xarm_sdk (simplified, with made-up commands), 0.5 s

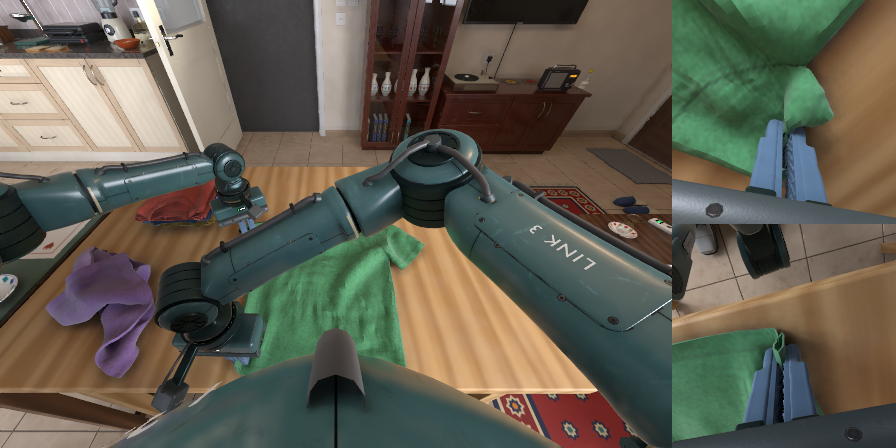R 251 165 818, 0 0 -100, 2 100 0, 3. L 534 217 819, 0 0 -100, -51 86 0, 5. Base. Head 0 45. Camera 111 0 1282, 71 0 -71, 0 -100 0
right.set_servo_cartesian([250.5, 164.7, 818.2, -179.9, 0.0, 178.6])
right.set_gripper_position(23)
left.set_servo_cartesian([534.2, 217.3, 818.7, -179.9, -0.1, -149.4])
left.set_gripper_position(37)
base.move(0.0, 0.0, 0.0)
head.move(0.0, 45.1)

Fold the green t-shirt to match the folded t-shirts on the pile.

right.set_servo_cartesian([240.6, 165.5, 818.4, -179.9, 0.2, 180.4])
right.set_gripper_position(0)
left.set_servo_cartesian([525.5, 227.5, 818.9, -179.9, -0.1, -147.8])
left.set_gripper_position(0)
base.move(0.0, -0.1, 0.0)
